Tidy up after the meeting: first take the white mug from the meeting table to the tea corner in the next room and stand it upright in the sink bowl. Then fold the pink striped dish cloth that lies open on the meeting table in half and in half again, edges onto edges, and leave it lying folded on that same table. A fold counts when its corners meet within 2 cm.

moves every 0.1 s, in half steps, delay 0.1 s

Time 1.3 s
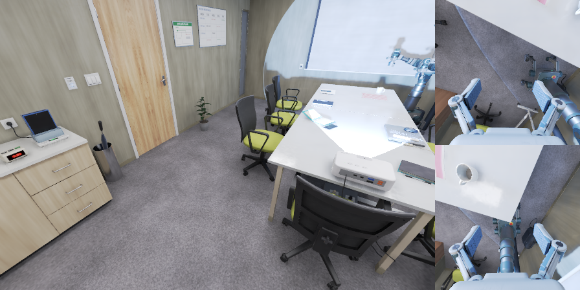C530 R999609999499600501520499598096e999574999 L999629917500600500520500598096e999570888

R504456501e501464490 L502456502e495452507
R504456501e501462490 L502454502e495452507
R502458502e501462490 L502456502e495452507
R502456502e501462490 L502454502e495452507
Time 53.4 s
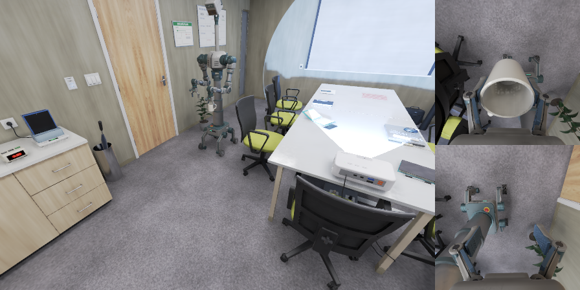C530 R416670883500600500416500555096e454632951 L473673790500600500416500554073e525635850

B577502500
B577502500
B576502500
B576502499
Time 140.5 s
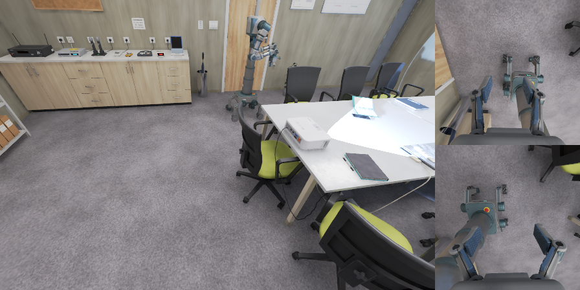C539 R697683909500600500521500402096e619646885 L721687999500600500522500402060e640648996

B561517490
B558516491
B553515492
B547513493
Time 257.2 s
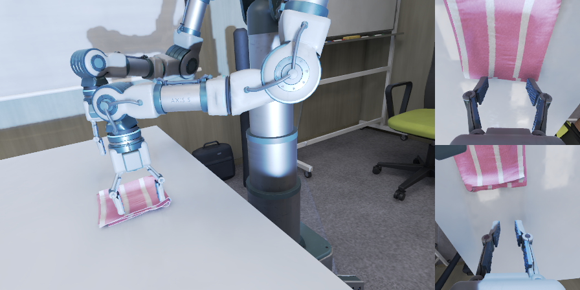C521 R422555422500600499405500468029e468509486 L450571375503600495589500545074e529512372

R507474535501506498500 L503512486498498499500
R504488513 L503516495
L501514498
L501510498
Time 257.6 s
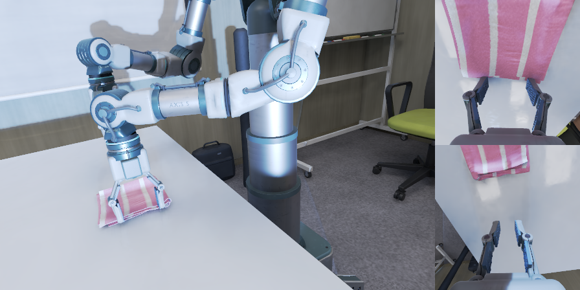C521 R423550428501600499404500471029e470509492 L450575373504600494589499546074e528511371

L502508501
L504508500
L503508499
hold
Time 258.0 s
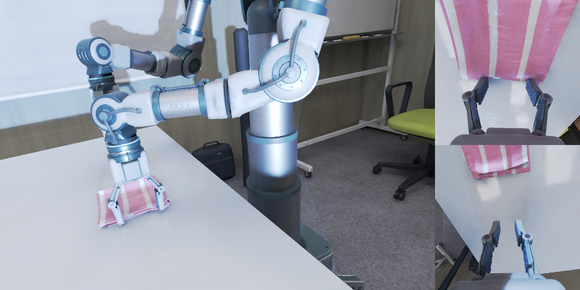C521 R423550428501600500404500471029e470509492 L450575373503600494589500546074e528511371

hold
hold
L504502500
L504496500
L504492497
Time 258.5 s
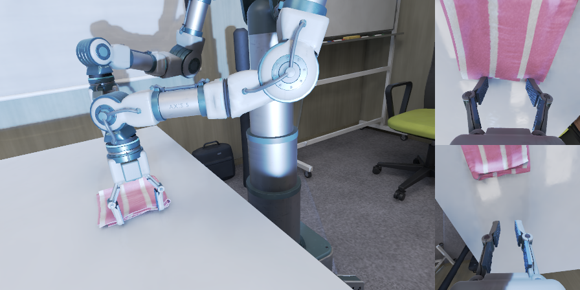C521 R423550428501600500404501471029e470509492 L450575373503600494589500546074e528511371

L501490494497500501504
L500494491
L498500490500498500500
L499504493
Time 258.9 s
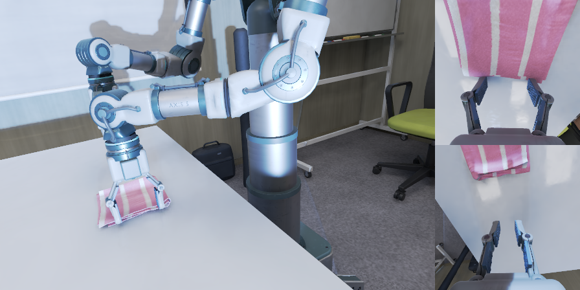C521 R423550428501600500404501471029e470509492 L450574372503600493589500546077e528511370

L501506498
L503508499
L503506499
hold
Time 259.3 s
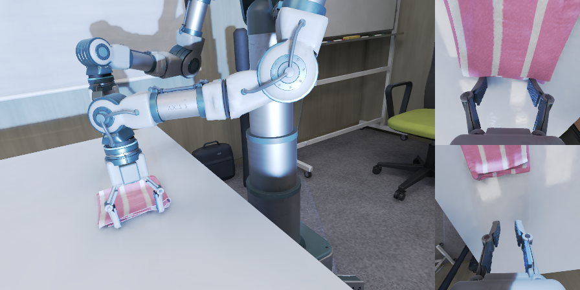C521 R423550428501600500404501471029e470509492 L449576371504600494588500547078e527511370

L503504499
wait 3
L504504500
L504504500500500500503
L504506500
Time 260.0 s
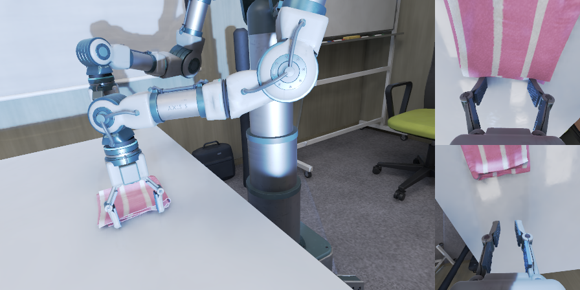C521 R423550428501600500404501471029e470509492 L449576371503600494588500547078e527511370

hold
L506504501
hold
L506504501
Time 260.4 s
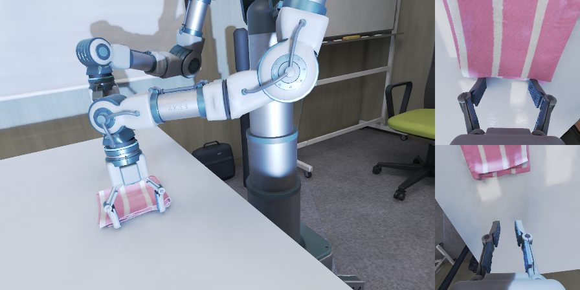C521 R423550428501600500404501471029e470509492 L450576371503600494588500547082e527511370

L506506501500500500504
L508506502
hold
L504502500
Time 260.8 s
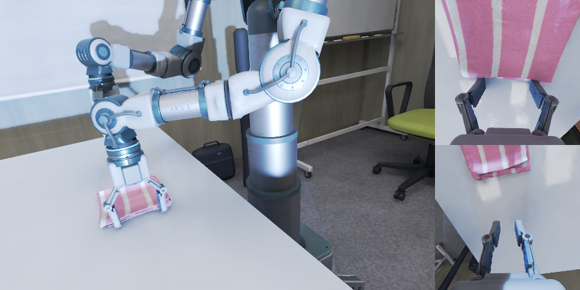C521 R423550428501600500404501471029e470509492 L450577371503600494588500547086e528511370

hold
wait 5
L506504501498500499503
hold
L506504501501500498503
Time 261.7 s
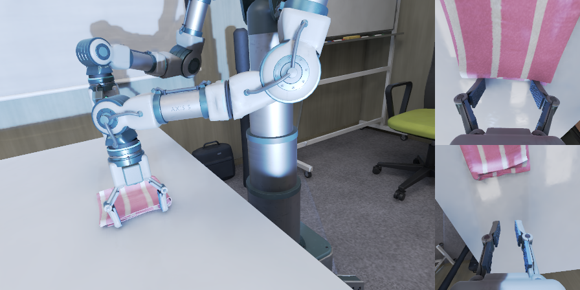C521 R423550428501600500404501471029e470509492 L450577371503600493588501547090e528511370

L506502501
L506504501
L506504501
L506504501
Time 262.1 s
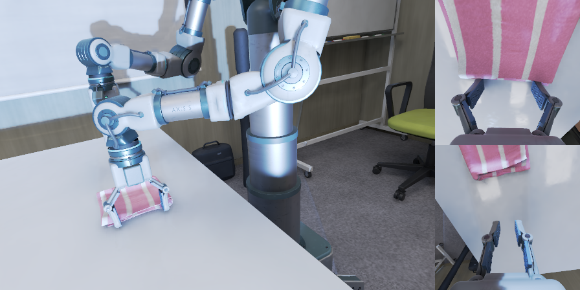C521 R423550428501600500404501471029e470509492 L451577371503600494588500547091e528511370

L508504502
hold
L506506501
hold
